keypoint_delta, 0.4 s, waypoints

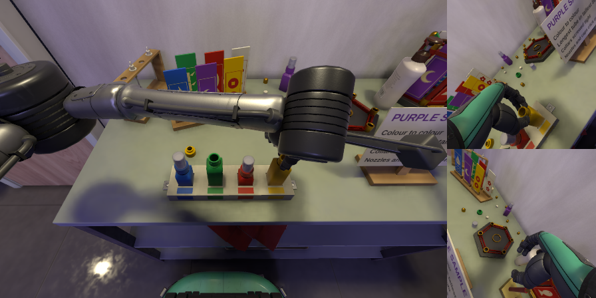R 526 168 368, 0 100 -1, -49 0 87, 38, tips 15 20 124, 23 73 125, 6 73 125, -10 40 66, -21 39 60. L 125 298 207, 0 100 0, -33 0 -94, 15, tips 15 -31 124, 24 -60 126, 6 -61 125, -10 -43 56, -22 -42 51. Base. Head 0 40. Camera 1218, 0 79 61, 100 0 0

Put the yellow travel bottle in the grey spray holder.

R500500500502500496498500504t500500500i500500500m500500500r500500500l500500499 L499510499506501514496501487t502484495i498511496m500506497r500500500l500500500 B500500500
